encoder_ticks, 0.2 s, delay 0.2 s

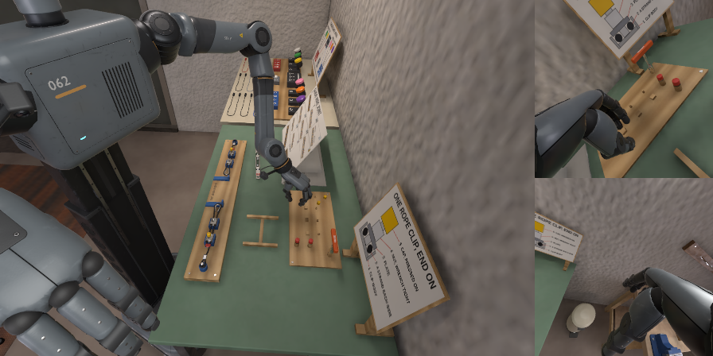R joints 26 51 8 138 55 -115 40, 477 -283 532, 0 0 -100, 100 0 0, 96, tips 17 -13 122, 29 106 123, 6 107 125, -18 107 121. L joints 51 76 -114 102 -15 -35 131, 464 335 74, 0 1 -100, -99 -16 0, 24, tips 17 -26 124, 25 -67 124, 6 -67 125, -13 -40 66. Torso joints 864. Base. Camera 671 -299 794, -34 65 -68, 88 47 2
2348,2627,2134,3615,2674,742,2505,96,17,-13,122,29,106,123,6,107,125,-18,107,121,2625,2909,751,3205,1880,1645,3537,24,17,-26,124,25,-67,124,6,-67,125,-13,-40,66,864,0,0,2048

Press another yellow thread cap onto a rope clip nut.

2352,2628,2135,3614,2677,739,2505,96,17,-13,122,29,106,124,6,107,125,-18,107,121,2621,2894,781,3024,1845,1812,3583,24,17,-26,124,25,-67,124,6,-67,125,-13,-40,66,862,0,0,2048
